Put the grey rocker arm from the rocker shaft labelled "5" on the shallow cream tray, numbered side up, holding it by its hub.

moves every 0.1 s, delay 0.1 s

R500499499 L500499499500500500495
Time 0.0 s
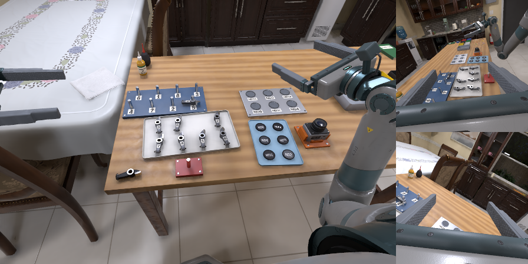C550 R572575384464518592587471540128e602642294 L424575342593518531531505405128e367616254

L505502503500500501500
L511505508499500502489
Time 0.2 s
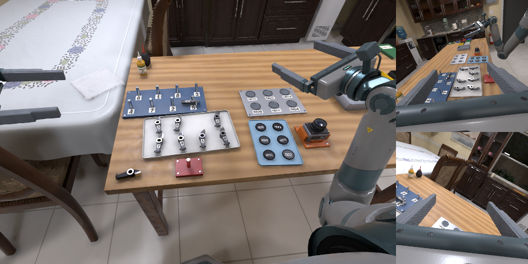C550 R572575384464519592587471540128e602642295 L424575342593518531531505405123e367616254

L522512518499501504500
R501499499 L533518528498502506488
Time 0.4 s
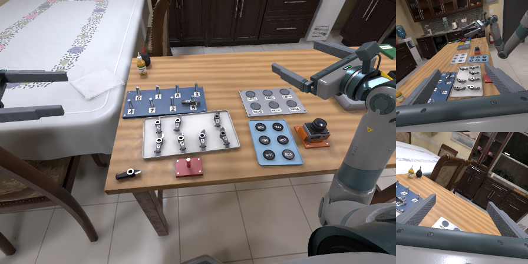C550 R572575384464519592587471540128e602642295 L425576343593519531531505405112e367616255

L543524536497502508500
L548527541497502509488
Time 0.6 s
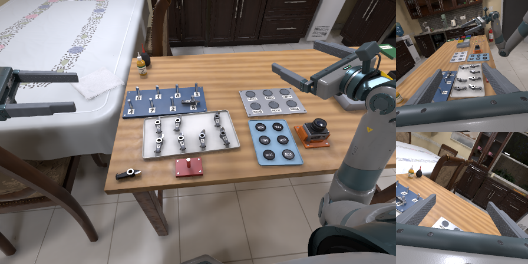C550 R572575384464519592587471540128e602642295 L430579348593522530530504405100e369616259

L551528543497502510500
L551528543497502510488
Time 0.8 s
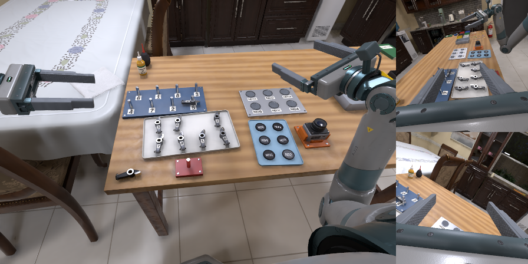C550 R572575384464519592587471540128e603642295 L438584354592527528528504404088e372615265

L551529543497502510500
L551529544497502510488e535491545
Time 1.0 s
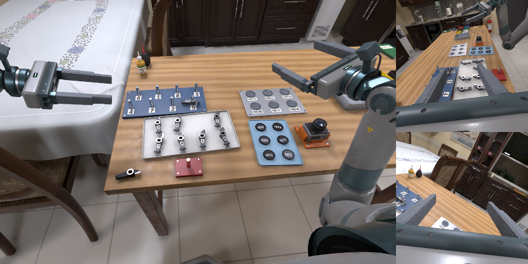C550 R572575384464519592587471540128e602642294 L446588361591532526526504404076e376614272

L551529544497501510500e538490545
L551529544497501511488
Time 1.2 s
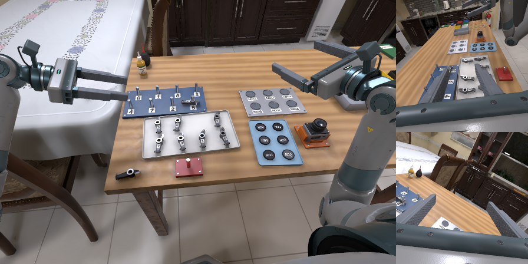C550 R572575384464519592587471540128e602642294 L453593368590537524525503403064e381613278

L551529544497501511500
L550529543497502510496
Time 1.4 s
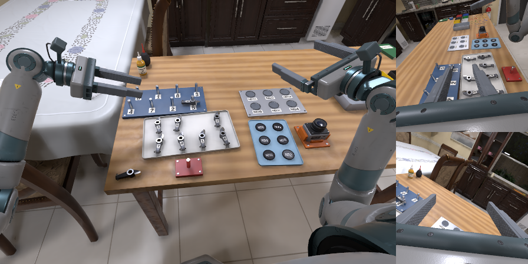C550 R572575384464519592587471540128e602642294 L461598375588542522524503403052e387611285

L550528544497502510500
L550528544497502510500
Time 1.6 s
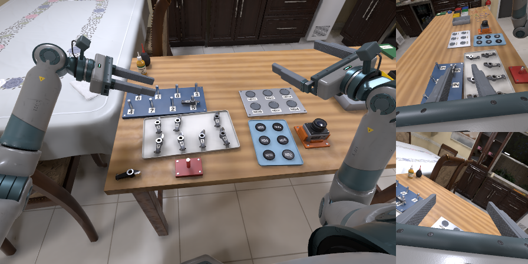C550 R572575383464519592587471540128e602642294 L469602382586547520522502402048e393608292

L550528544497501510500
L549528543497501510500
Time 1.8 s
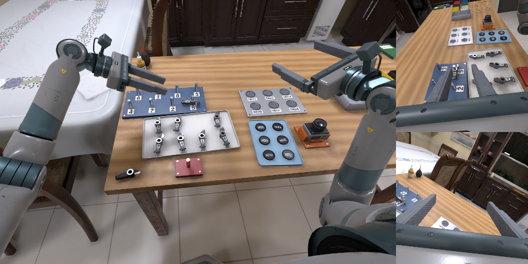C550 R572575383464519592587471540128e602642294 L477607389584552518520501402048e400605299

L543525537498501509500
L534520530498501508500
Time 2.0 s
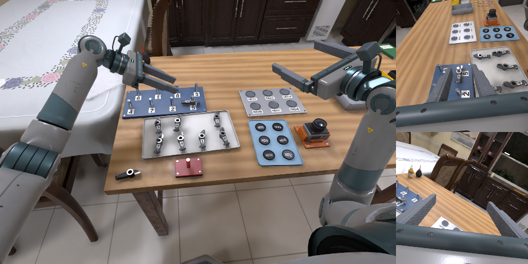C550 R572575383464519592587471540128e602642294 L485611396581556516519500402048e408600305

L522513520499500506500
L512507511
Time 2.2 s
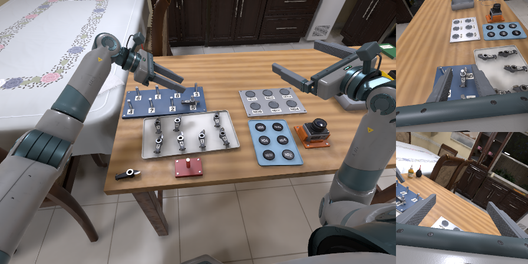C550 R572575383464519592587472540128e602642294 L490614401579560514518499402048e415596310

hold
hold
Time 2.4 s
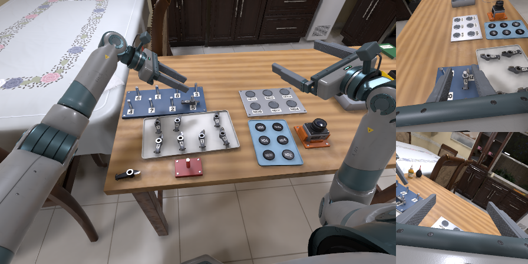C550 R571575383464519592587472540128e602642294 L492616403578561514518499402048e418593312

hold
hold
hold
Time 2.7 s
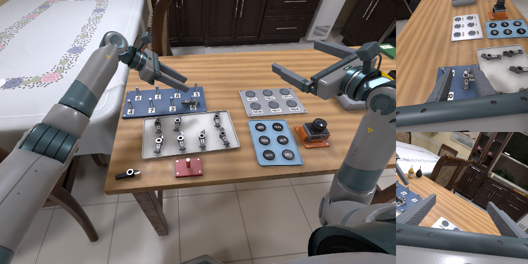C550 R572575383464519592587471540128e602642294 L492616403578561515519500402048e419593312

hold
L499498497
hold
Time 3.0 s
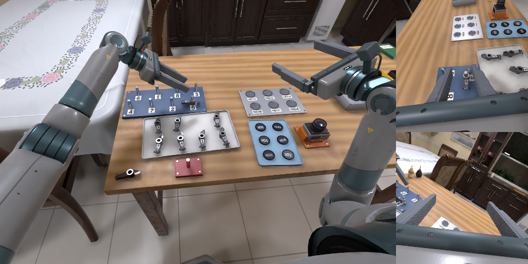C550 R572575383464519592587471540128e602642294 L492616403578561515519500402048e419593312

hold
L499498498
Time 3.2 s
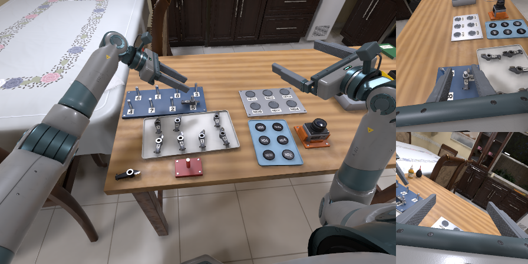C550 R572575383464519592587471540128e602642294 L492616403578561515519500402048e419593312

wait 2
L504511498
L508525497
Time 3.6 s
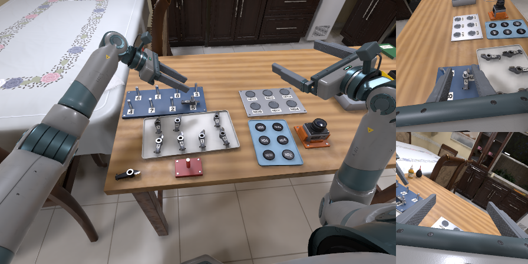C550 R572575383464519592587471540128e602642294 L492616403578561515519500402048e419593312

L513541497e516520495
L515547498
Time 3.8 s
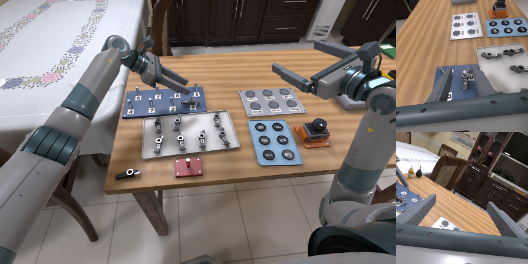C550 R572575383464519592587471540128e602642294 L493620402577562515519500402048e419594312

L513541498
L509530499
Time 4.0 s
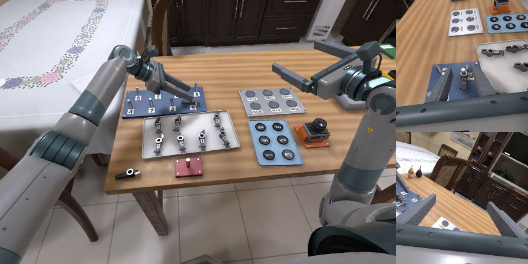C550 R572575383464519592587472540128e602642294 L496627402578561515519500402048e422598311

L505517498501499500500
hold
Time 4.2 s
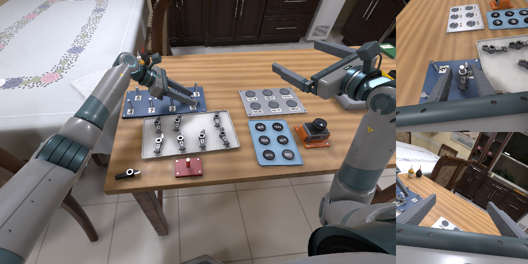C550 R571575383464519592587472540128e602642294 L497632402578561515519500402048e424600310

hold
L499500499500500500460
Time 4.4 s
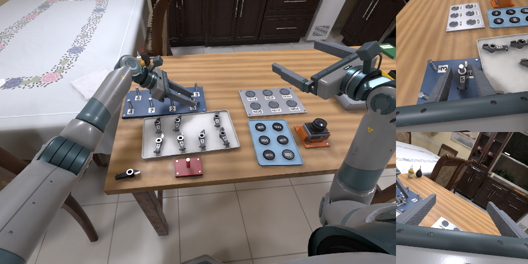C550 R571575383464519592587471540128e602642294 L498634402578561515519500402048e424601310

L499499499500500500460
L500499499500500500460
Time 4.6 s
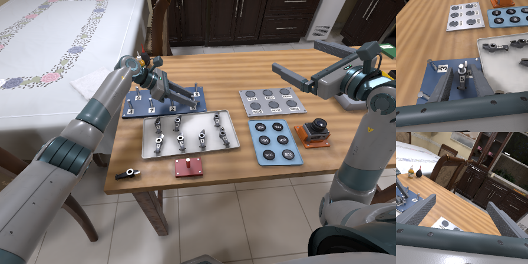C550 R571575383464519592587471540128e602642294 L498634402577561515519500402028e424602309

L500498499500500500479
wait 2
L500491499
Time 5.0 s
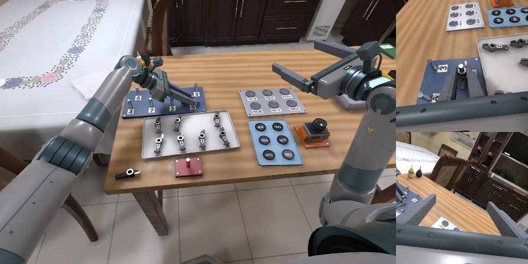C550 R572575383464519592587471540128e602642294 L498634402577561515519500402021e425601310

L500484499
L500476499
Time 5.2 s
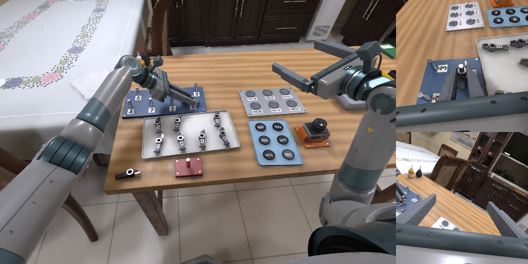C550 R572575383464519592587471540128e602642294 L498634402577562515519500402021e425601310

L500472499
L500469499
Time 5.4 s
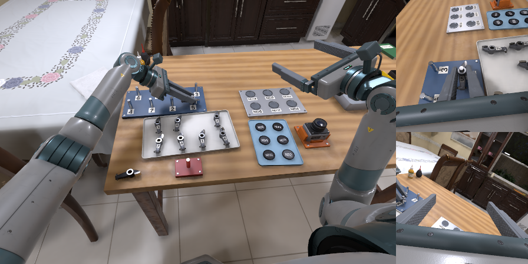C550 R572575383464519592587471540128e602642294 L498630402577562515519500402021e424599310

L500468496
L504469484
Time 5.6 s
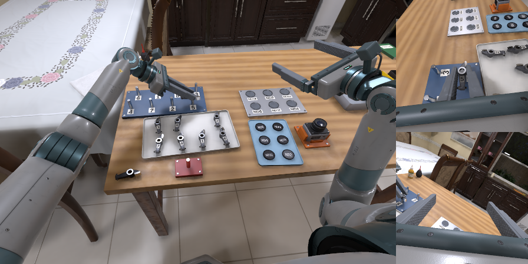C550 R572575383464519592587471540128e602642294 L498626402577562515519500402021e423598311

L508472469
L512482452e480528480
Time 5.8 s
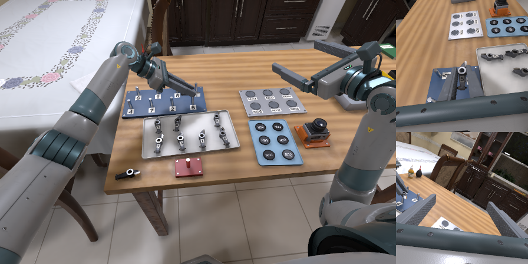C550 R572575383464519592587471540128e602642294 L498622401577562515519500402021e422597311

L515494441e481537474
L515512441
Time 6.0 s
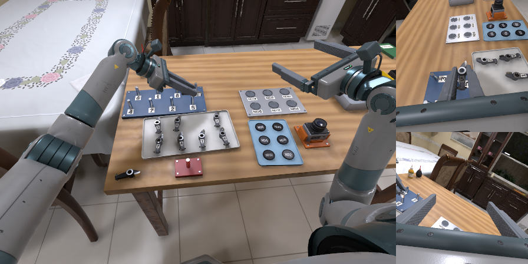C550 R571575383464519592587472540128e602642294 L500618395577562516520501402021e418600308

L513525449500501499500
L509533465
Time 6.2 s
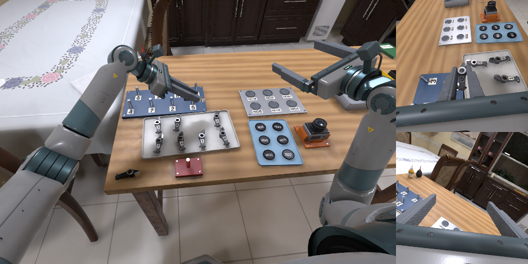C550 R571575383464519592587471540128e602642294 L502618386577562516520501402021e415607304

L505532480
L502522491
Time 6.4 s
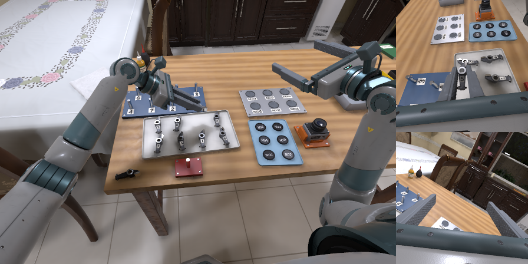C550 R572575383464518592587471540128e602642294 L504623380577561516520501402021e414613300

L500512496
hold
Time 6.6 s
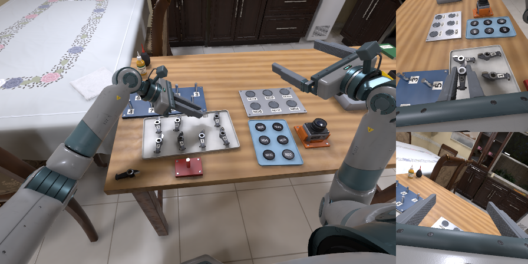C550 R572575383464519592587471540128e602642294 L505628378578561515519500402021e414616297

hold
hold
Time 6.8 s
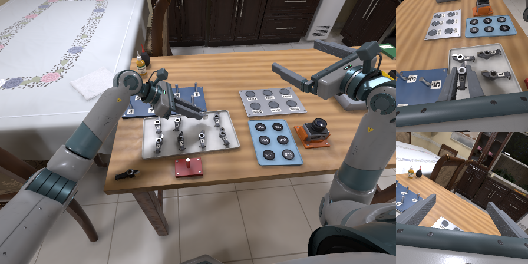C550 R572575383464519592587471540128e602642294 L505629378578561515519500402021e414616297

hold
L500508499
L500516499
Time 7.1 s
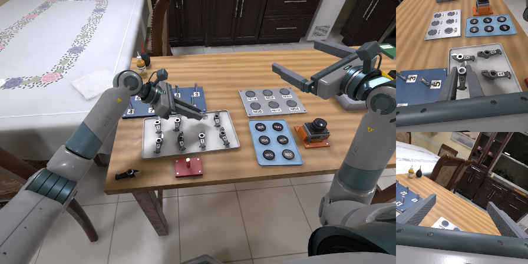C550 R572575383464519592587471540128e602642294 L505629378578561515519500402021e414616297

L500519499
L500516499
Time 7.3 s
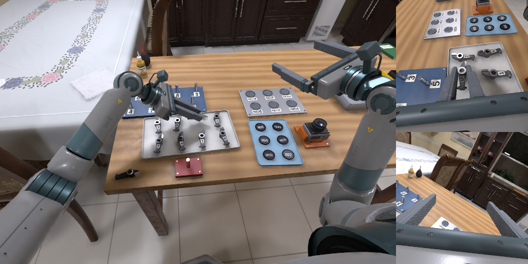C550 R572575383464519592587471540128e602642294 L505631378578561515519500402021e414617297

L499509499
hold
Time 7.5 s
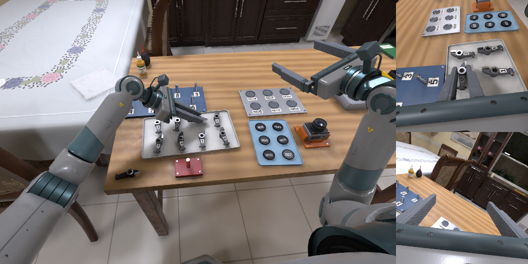C550 R572575383464519592587471540128e602642294 L505635378578561515519500402021e414618296

hold
hold
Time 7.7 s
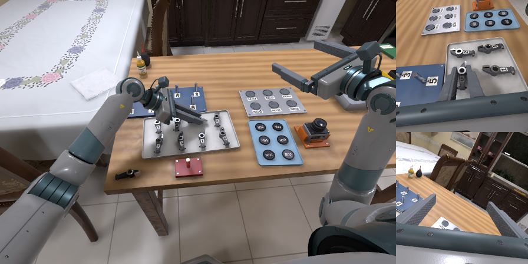C550 R572575383464519592587471540128e602642294 L505636378578561515519500402021e414619295

hold
L500499499500500500523
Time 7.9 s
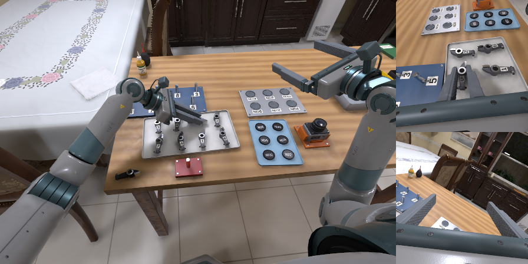C550 R572575383464519592587471540128e602642294 L505636378578561515519500402021e414619295

hold
hold
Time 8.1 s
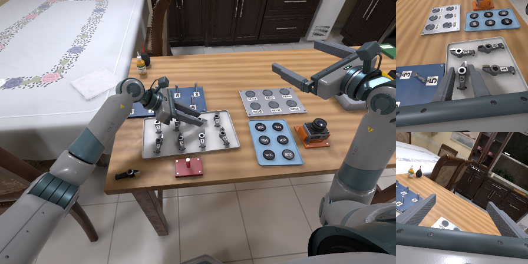C550 R572575383464519592587471540128e602642294 L505636378578561515519500402045e414619295

hold
L498494498
L495486498
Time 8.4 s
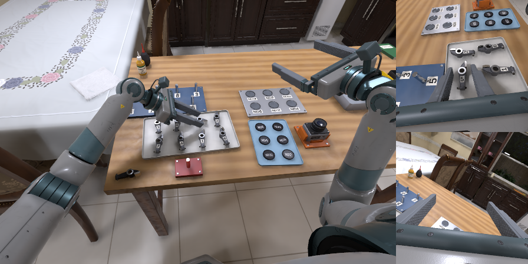C550 R572575383464519592587471540128e602642294 L505636378578561515519500402044e414619295

L490473497
L483459496
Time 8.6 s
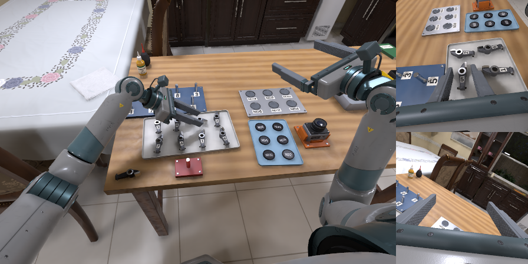C550 R572575383464519592587471540128e602642294 L504634378578561515519500402044e414618295

L476449495e483481507
L470444493
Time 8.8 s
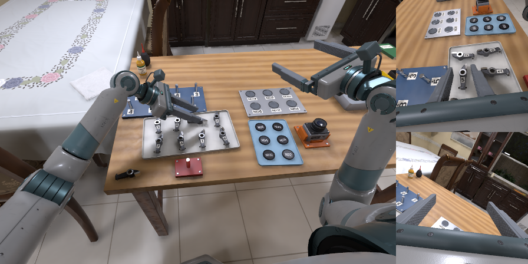C550 R572575383464519592587471540128e602642294 L502628377578561516519500402044e412616296

L470447493
L474457493
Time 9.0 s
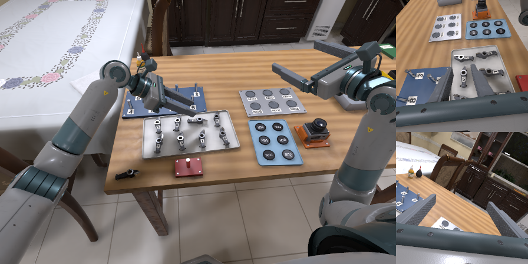C550 R572575383464519592587471540128e602642294 L496617376577561516519501402044e407611298

L481470495
L489483496
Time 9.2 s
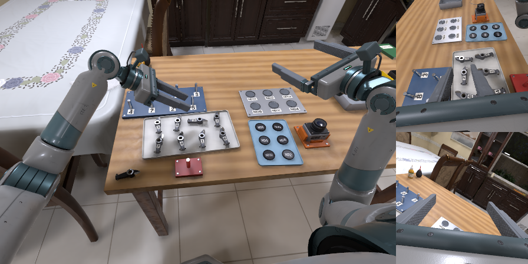C550 R572575383464519592587471540128e602642294 L493613376578561516519501402044e405610298

hold
hold
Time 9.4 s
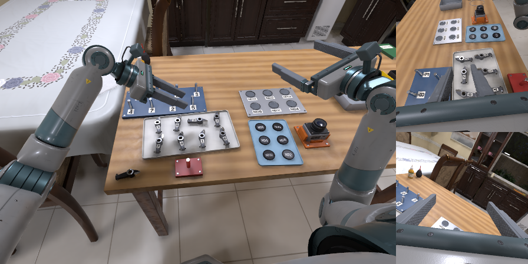C550 R572575383464519592587471540128e602642294 L491610375577561515519500402044e403608298

hold
hold
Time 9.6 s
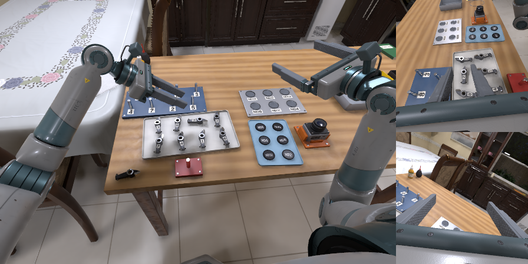C550 R572575383464519592587472540128e602642294 L491610375578561515519500402044e403608298

hold
hold
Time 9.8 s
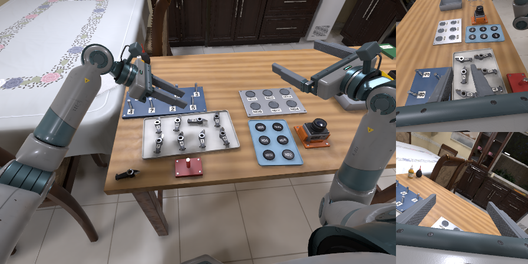C550 R572575383464519592587471540128e602642294 L491610375578561515519500402044e403608298

L500499499
hold
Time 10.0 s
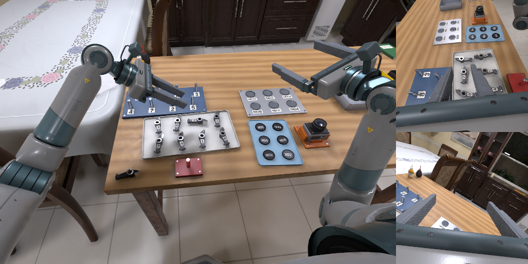C550 R572575383464519592587471540128e602642294 L491610375578561515519500402044e403608298

hold
hold
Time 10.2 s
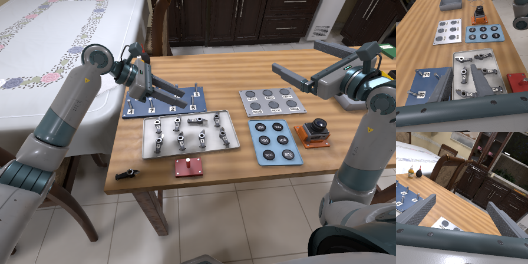C550 R572575383464519592587471540128e602642294 L491610375578561515519500402044e403608298

done
